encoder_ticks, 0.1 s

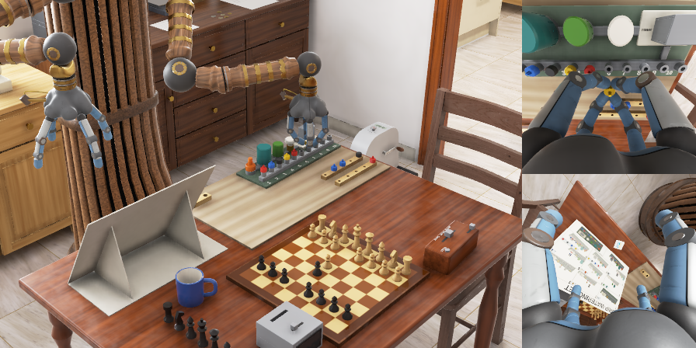R joints 96 78 -90 129 80 -97 -58, 450 -499 1089, 0 0 -100, 0 100 0, 195, tips 0 -110 179, 109 0 179, 0 109 179, -109 0 179. L joints -54 47 98 107 -46 -96 -98, 578 319 847, 1 0 -100, -72 69 -1, 14, tips 0 18 175, 16 6 174, -4 -16 174, -16 -5 175. Torso joints 445. Base. Camera 2087 -1455 2042, -61 62 -49, 72 70 -1
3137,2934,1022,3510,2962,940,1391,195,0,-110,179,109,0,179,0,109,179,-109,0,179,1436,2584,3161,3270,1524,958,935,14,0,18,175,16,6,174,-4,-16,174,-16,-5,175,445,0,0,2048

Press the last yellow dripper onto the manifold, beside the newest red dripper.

3135,2934,1022,3510,2962,940,1392,195,0,-110,179,109,0,179,0,109,179,-109,0,179,1409,2572,3192,3292,1532,951,928,0,0,7,168,-2,0,163,-1,1,163,3,-1,163,444,0,0,2048
